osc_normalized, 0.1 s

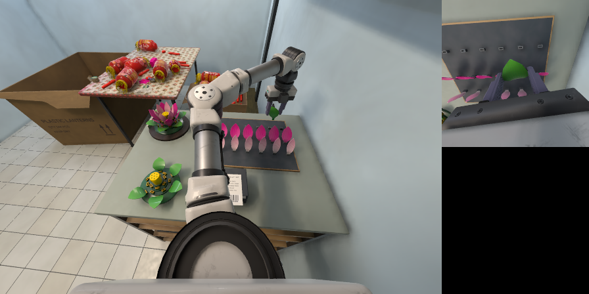R 812 -246 148, 2 0 -100, 9 -100 0, 50. Base. Head 0 50. Camera 247 0 568, 64 0 -77, 0 -100 0

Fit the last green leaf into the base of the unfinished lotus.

[-0.081, 0.163, 0.000, 0.007, -0.003, 0.095, 0.20, 0.000, 0.000, 0.000, 0.000, 0.000]
